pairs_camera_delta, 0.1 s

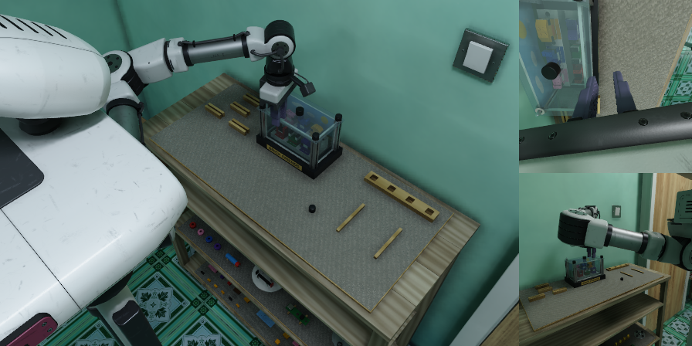R 49 -140 1140, 3 65 76, -48 67 -56, 22. Base. Camera 946, -4 -66 -75

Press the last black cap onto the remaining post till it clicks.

position x=+27 y=+51 z=-24 rotation rx=-0.5 ry=+0.2 rz=-0.1 grip=+8 | base forward=+0 left=+0 turn_left=+0.0
